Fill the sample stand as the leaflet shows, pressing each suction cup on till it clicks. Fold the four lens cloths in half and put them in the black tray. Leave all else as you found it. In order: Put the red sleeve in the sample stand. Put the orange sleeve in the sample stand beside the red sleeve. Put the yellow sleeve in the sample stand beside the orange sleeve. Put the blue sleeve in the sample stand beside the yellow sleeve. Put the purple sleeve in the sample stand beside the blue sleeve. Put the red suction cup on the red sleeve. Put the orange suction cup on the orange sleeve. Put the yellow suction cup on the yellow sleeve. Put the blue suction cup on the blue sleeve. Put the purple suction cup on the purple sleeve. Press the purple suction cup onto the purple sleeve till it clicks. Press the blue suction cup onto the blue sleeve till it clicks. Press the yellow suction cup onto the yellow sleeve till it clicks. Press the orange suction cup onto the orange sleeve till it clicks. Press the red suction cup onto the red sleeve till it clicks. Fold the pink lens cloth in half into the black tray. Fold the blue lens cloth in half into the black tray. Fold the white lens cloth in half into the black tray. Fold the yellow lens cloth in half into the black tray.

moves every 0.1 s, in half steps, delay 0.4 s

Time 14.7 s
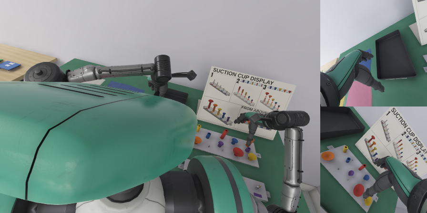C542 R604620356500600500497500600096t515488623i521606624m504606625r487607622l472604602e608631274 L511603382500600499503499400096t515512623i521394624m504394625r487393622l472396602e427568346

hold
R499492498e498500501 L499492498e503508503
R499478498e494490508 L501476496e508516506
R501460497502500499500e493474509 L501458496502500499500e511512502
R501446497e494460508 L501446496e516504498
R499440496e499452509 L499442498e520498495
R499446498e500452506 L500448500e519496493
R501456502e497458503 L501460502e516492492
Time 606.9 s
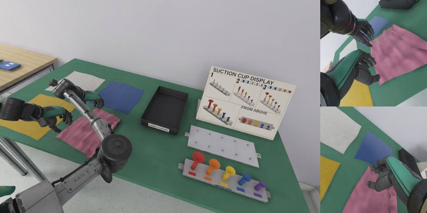C542 R428642398501600502548498588035t515522625i521571626m504572625r487572622l472574609e475608315 L407642363501600503458503409034t515478624i521428625m504429625r488428621l473426609e314570325

R503516501 L504516499
R500512500497500499500 L504512499
R498508501 L502508499
R500504500500500500500
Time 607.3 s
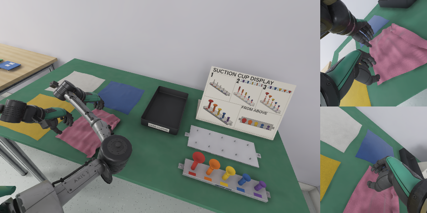C542 R428644398501600502548498588035t515522625i521571626m504572625r487572622l472574609e475609315 L408644363501600503458503409034t515478624i521428625m504429625r488428621l473426609e315571325

L499502498
hold
hold
L500500500
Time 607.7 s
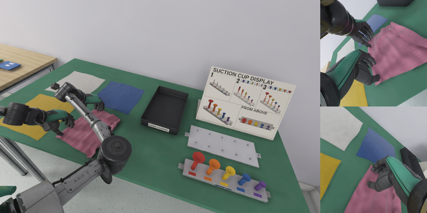C542 R428647399501600501548499588035t515522625i521571626m504572625r487572622l472574609e475610315 L408647363501600503458503409034t515478624i521428625m504429625r488428621l473426609e316572326

R500502500 L500502500
R500504500 L500506500
R500506500 L500508500
R500506500 L500508500
R499508498 L500506500
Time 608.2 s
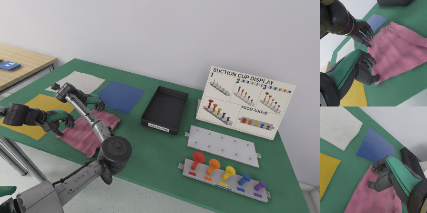C542 R428647399501600501548498588035t515522625i521571626m504572625r487572622l472574609e475610315 L408647363501600503458503409034t515478624i521428625m504429625r488428621l473426609e316573326

R499508498 L500506500
R500508500 L500506500
R500510500 L500510500
hold
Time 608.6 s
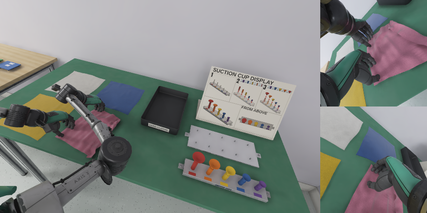C542 R428648399501600501548498588035t515522625i521571626m504572625r487572622l472574609e475611315 L408649363501600503458503409034t515478624i521428625m504429625r488428621l473426609e316573326

R500508500t500503500i500496500m500497500r500496500l500497500 L501508502t500497500i500502500m500502500r500502500l500503500
R500508500t500505500i500494500m500495500r500494500l500495500 L501508504t501496500i500504500m500505500r500505500l500506500
R499508498i500494500m500495500r500494500l500495500 L500506506i500504500
R499510496t501505500i500493500m500495500r500494500l500495500 L501506508t501495500i500504500m500505500r500505500l500505500
Rt501505500i500493500m500495500r500494500l500495500 L501506510t501500500i500504500m500505500r500505500l500505500
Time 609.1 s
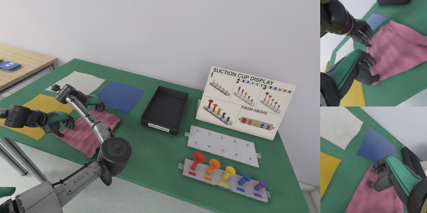C542 R428648398501600502548498588034t515523624i521571626m504572625r487572622l472574609e475611315 L408649363501600503458503409034t514477624i521428625m504429625r488428621l473426609e316574326

R499508496t501505500i500492499m500495500r500494500l500495500 L503508509i500504500m500505500r500505500
R499510496t501506500i500496499m500495500r500494500l501495500 L503506509i500504500m500505500r500505500l500504500
R498510494t500507500m500495500r500494500l501495500 L503506508i500504500m500505500r500505500l500504500
R499510496t500507500m500495500r500494499l500495500 L501506508i500504500m500505500r500505500l500504500
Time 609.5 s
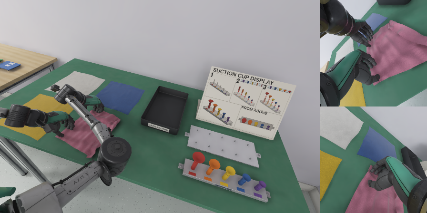C542 R427648398501600502548498588025t514526625i521566626m504566625r487565622l472568609e475611315 L409649363501600503458503409030t515478625i521433625m504434625r488433621l473432609e317574326

R499510496t500507500m500494500r500494499l500495500 L503508508i500504500m500505500r500505500l500504500
R499510498t500508500m500494500r500494500l500495500 L503508509i500505500m500505500r500505500l500504500
R499510498t501508499m500494500r500495500l500495500 L503506509i500505500m500505500r500505500l500504500
R499510498t500504499m500494500r500495500l500495500 L501506510i500505500m500505500r500505500l500504500
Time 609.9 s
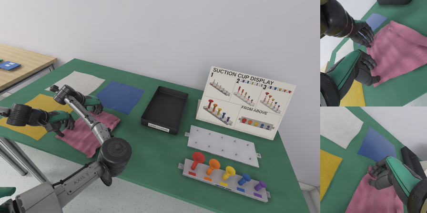C542 R427648397501600502548498588015t515530625i521561626m504559626r487557622l473561609e475611314 L409649364501600503458503409028t514482625i521438625m504441625r488440622l472438609e317574326

R499510498m500494500l500495500 L503508509i500505500m500505500r500505500l500504500
R501510497t501510497i500496499m501499499r501502500l500499500 L503508509i500505500m500505500r500505500l500504500
R499510496t502516495i499493498m501499498 Li500505500r500504500l500504500
Rt502519494i499492498m501498498 Li500506499l500505500
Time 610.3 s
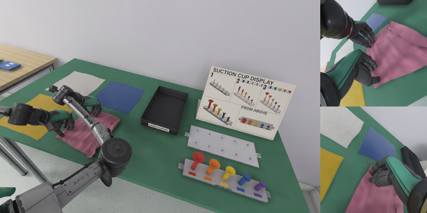C542 R426648396501600502548498588007t514535626i521561626m504553626r487550622l472555609e475611314 L409649365501600503458503409024t514484625i521444625m504447625r488446622l472443609e318575327

Rm500496498 L499506504t501483498i499503498m500502499
R500510500t501513495 Lt502477497i499505498m501503498
Rt501513495i500495498r500499500 Lt502475496i499505498m501504498
L501506504t502482496i500505498
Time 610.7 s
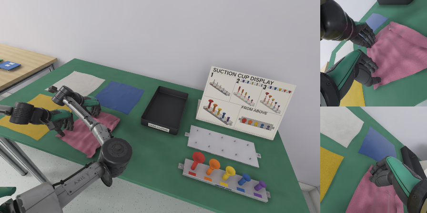C542 R426648396501600502548498588000t515541624i521558625m504551625r488549621l472552609e476612314 L410649366501600502458503409021t514487625i521449626m504453626r487452622l472448609e318575327

L501506502i500504498m500502499
Lt501488497i500505498
hold
hold
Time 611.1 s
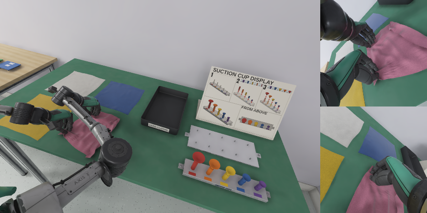C542 R426649396501600502548498588000t515543624i521557625m504552625r488550622l472552609e476612314 L410649366501600503458503409000t515469623i520455623m504455624r488453622l472451609e318575327

R502506499 L500502500
R502502499 L500498500t501488496
R501496497 L500494500i498506497
R499490498 L500488500t501488497
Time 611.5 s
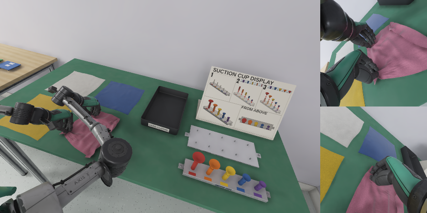C542 R426649396501600502548498588000t515543624i521557625m504552625r488550622l472552609e476612314 L410649366502600503458504409000t515468623i521455624m504456624r488453622l472452609e318575327

R499482498 L499482498
R499478498 L499478498
R500474500 L499474498
R500472500 L499472498
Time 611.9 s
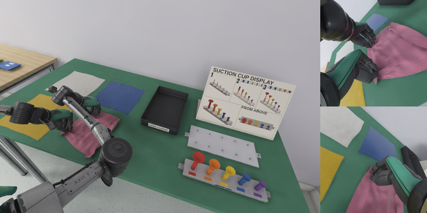C542 R426648395501600501548498588000t515543624i521557625m504552625r488549622l472552609e476612314 L410649366501600503458503409000t515467623i521454624m504456624r488453622l472452609e318575327

R500472500 L499470498
R499472498 L499472498
R499474498 L499474498e498482494
R499478498 L499480498
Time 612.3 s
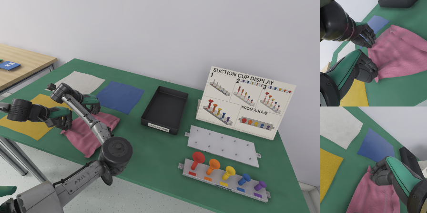C542 R426644395501600501548498588000t515544624i521557625m504552626r488549622l472552609e476610314 L410644366501600503458504409000t514466623i520453624m504455624r488453622l472452609e317573326

R500488500 L500488500
hold
hold
hold
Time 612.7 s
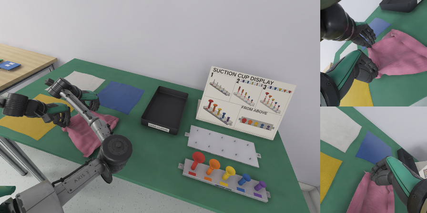C542 R426638395501600501548498588000t515544624i521557625m504552626r488549622l472552609e475608315 L410639366501600503458503409000t514466623i520453624m504455624r488453622l472452609e316571325

R502490499500498500500 L503490497500498500500
R504478499 L507478495
R508460499500496500500 L513458493498498501500
R510444499498494501500 L516444492496496501500
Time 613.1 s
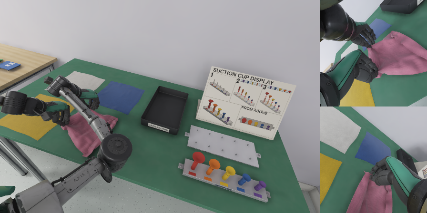C542 R426637395501600501548498588000t515544624i521557625m504552626r488549622l472552609e475608315 L410637366501600503458503409000t514466623i520453624m504455624r488453622l472452609e316570325

R513432500498492501500e506468500 L518434491496494501500
R513430500498492501500 L520432491
R512428498500492500500 L520428491498496501500
R510430499500492500500 L518428491498494501500e522468484
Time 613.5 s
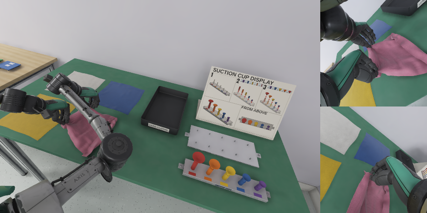C542 R427633395501600501547499588000t515544624i521557625m504552626r488549622l472552609e475607315 L411633365501600503459503409000t514466623i520453624m504455624r488453622l472452609e317568324

R508426499500492500500 L516426492498494501500
R506424500500494500500 L514424493
R504424501500494500500 L514424493500496500500
R504424501500494500500 L513422493500494500500
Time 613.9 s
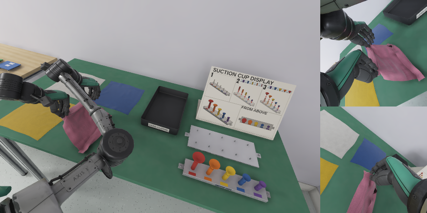C542 R429619395500600500542500591000t515544624i521557625m504552626r488549622l472552609e476600316 L415619364500600501462501407000t514466623i520453624m504455625r488453622l472452609e321564322

R504424501500492500500 L514424493
R506424498500492500500e487460507 L514424493500496500500e526472478
R506426498500494500500e487458505 L513426493500496500500
R506432498502494499500 L512430492502496499500
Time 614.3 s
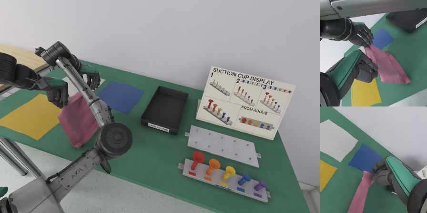C542 R431603395500600500537500593000t515544624i521557625m504552626r488549622l472552609e475594317 L418604363500600500466500406000t514465623i520453624m504455625r488453622l472452609e325558319

R502448499 L509448495500496500500
R503468501500496500500 L506466498
R501484502 L502484499
hold
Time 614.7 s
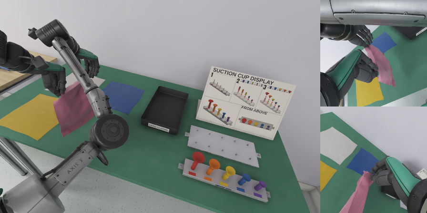C542 R432588395500600500532500595000t515544624i521557625m504552626r488549622l472552609e472587319 L421588362500600500469500405000t514465623i520453624m504457624r488453622l472452609e331552315

hold
L499498498
hold
hold
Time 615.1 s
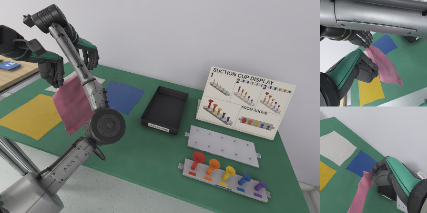C542 R433580395500600500529500596000t515544624i521557625m504552626r488549622l472552609e470583320 L422580361500600500471500404000t514465623i520452625m504457624r488453622l472452609e335550313

L500500500
hold
hold
hold
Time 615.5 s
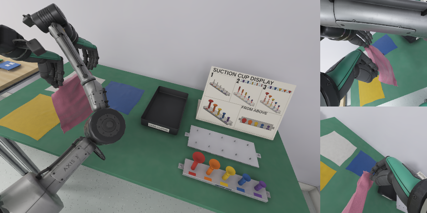C542 R432580395500600500529500596000t515544624i521557625m504552626r488549622l472552609e470583320 L422580361500600500471500404000t514465623i520452625m504457624r488453622l472452609e334550313

hold
hold
hold
hold
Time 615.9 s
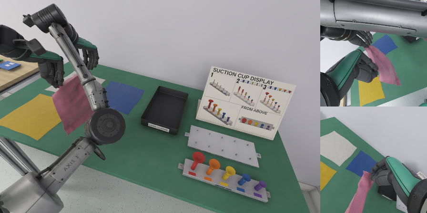C542 R432580395500600500529500596000t515544624i521557625m504552626r488549622l472552609e470583320 L422580361500600500471500404000t514465623i520452625m504457624r488453622l472452609e335550313

hold
hold
hold
hold
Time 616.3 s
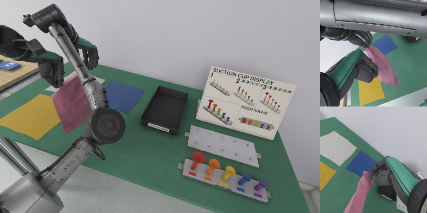C542 R433580395500600500529500596000t515544624i521557625m504552626r488549622l472552609e470583320 L422580361500600500471500404000t514465623i520452625m504457624r488453622l472452609e335550313

hold
hold
hold
hold
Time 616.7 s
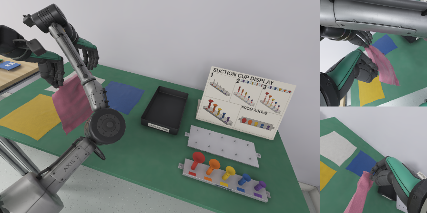C542 R433580395500600500529500596000t515544624i521557625m504552626r488549622l472552609e470583320 L422580361500600500471500404000t514465623i520452625m504457624r488453622l472452609e335550313

hold
hold
hold
hold
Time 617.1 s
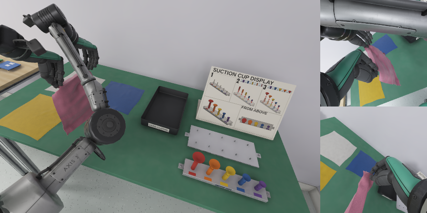C542 R433580395500600500529500596000t515544624i521557625m504552626r488549622l472552609e470583320 L422580361500600500471500404000t514465623i520452625m504457624r488453622l472452609e335550313

hold
hold
hold
hold
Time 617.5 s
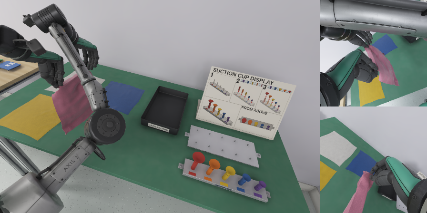C542 R433580395500600500529500596000t515544624i521557625m504552626r488549622l472552609e470583320 L422580361500600500471500404000t514465623i520452625m504457624r488453622l472452609e335550313

R492500501500498500500 L492500501500502500500
R480502505500496500500 L480502505500504500500
R463506511500492500500 L463506511500508500500
R450508515500488500500 L450508515500512500500
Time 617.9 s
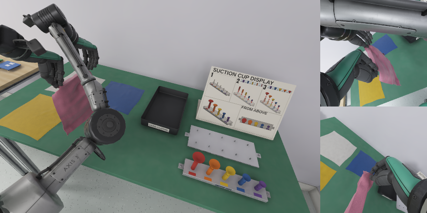C542 R433580395500600500529500596000t515544624i521557625m504552626r488549622l472552609e470583320 L422580361500600500471500404000t514465623i520452625m504457624r488453622l472452609e335550313

R440510517500486500500 L441508519500516500500
R438510517502484499500 L436508518500516500500
R438510517502484499500 L436508518500516500500e432512507
R440508517500486500500 L438510517500516500500e436514504
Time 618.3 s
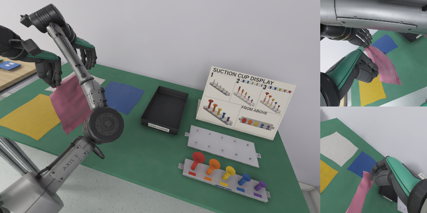C542 R429581396500600500527500596000t515544624i521557625m504552626r488549622l472552609e468583321 L419581362500600500468500405000t514465623i520452625m504457624r488453622l472452609e330551314

R442508516500486500500 L441510519500514500500e441514502
R444508515500486500500 L445508517500514500500
R457506511503490501500 L458506513500510500500
R472504506503494501500 L472504506500506500500
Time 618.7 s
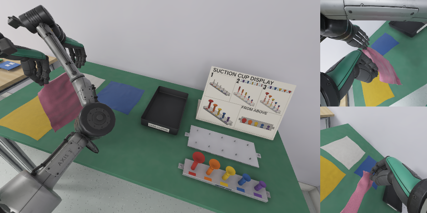C542 R417583400500600500516500599000t515544624i521557625m504552626r488549622l472552609e461583325 L406583366500600500457500410000t514465623i520452625m504457624r488453622l472452609e316554317

R490500501500496500500 L488500502500504500500
R498498501
hold
hold
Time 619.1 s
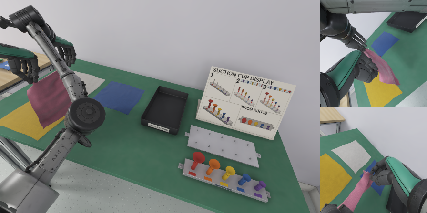C542 R405585403500600500507500600000t515544624i521557625m504552626r488549622l472552609e454583327 L395585370500600500449500414000t514465623i520452625m504457624r488453622l472452609e305557317

hold
hold
hold
hold
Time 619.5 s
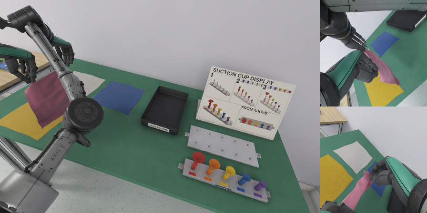C542 R404585404500600500505500600000t515544624i521557625m504552626r488549622l472552609e453583328 L393585370500600500447501415000t514465623i520452625m504457624r488453622l472452609e304558317

B501498500
B503493500
L502500499 B506484500
B510474500
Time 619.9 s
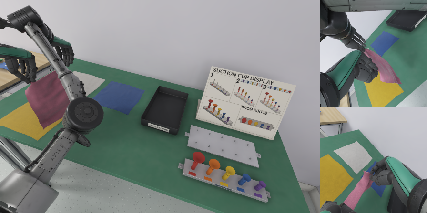C542 R404585404500600500505500600000t515544624i521557625m504552626r488549622l472552609e453583328 L393585370500600500448500415000t514465623i520452625m504457624r488453622l472452609e304558317

B513464500
B516456500
B519449500
B522443500
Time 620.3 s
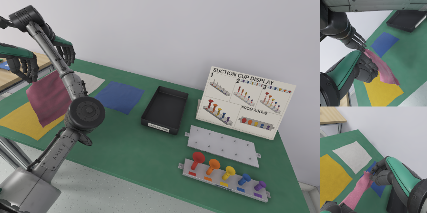C542 R406584404501600500505500600000t515544624i521557625m504552626r488549622l472552609e456583329 L395585371501600501448501415000t514465623i520452625m504457624r488453622l472452609e307558319

B523438499
B524435499
B525433500
B525433500
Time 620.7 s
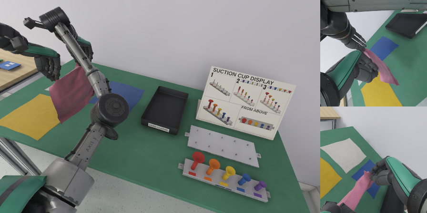C542 R424585412501600500505500600000t515544624i521557625m504552626r488549622l472552609e473583336 L413585378500600501448501415000t514465623i520452625m504457624r488453622l472452609e324558326

B525434500
B524436499
B523440500
B520445500
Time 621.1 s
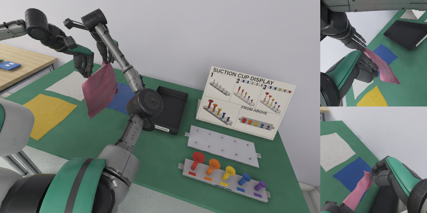C542 R451585422500600500505500600000t515544624i521557625m504552626r488549622l472552609e499583346 L440585389500600500447500415000t514465623i520452625m504457624r488453622l472452609e350558336

B518452500
B515459500
B512468500
B508477500
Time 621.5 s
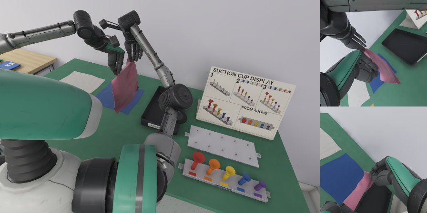C542 R477585433500600500505500600000t515544624i521557625m504552626r488549622l472552609e525583357 L467585399500600500447500415000t514465623i520452625m504457624r488453622l472452609e376558347

B505487499
hold
hold
hold
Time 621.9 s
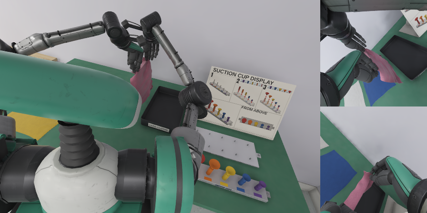C542 R495585440500600500505500600000t515544624i521557625m504552626r488549622l472552609e543583364 L484585406500600500447500415000t514465623i520452625m504457624r488453622l472452609e394558354

hold
hold
hold
hold
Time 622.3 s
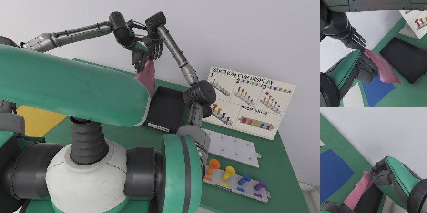C542 R498585441500600500506500600000t515544624i521557625m504552626r488549622l472552609e546583365 L487585407500600500447500415000t514465623i520452625m504457624r488453622l472452609e397558355

hold
hold
hold
hold
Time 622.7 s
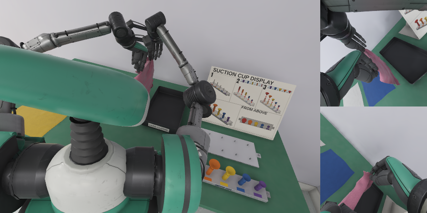C542 R498585441500600500506500600000t515544624i521557625m504552626r488549622l472552609e546583365 L487585407500600500447500415000t514465623i520452625m504457624r488453622l472452609e397558355

hold
hold
hold
hold
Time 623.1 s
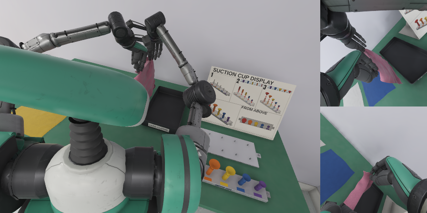C542 R498585441500600500506500600000t515544624i521557625m504552626r488549622l472552609e546583365 L487585407500600500447500415000t514465623i520452625m504457624r488453622l472452609e397558355

hold
hold
hold
hold
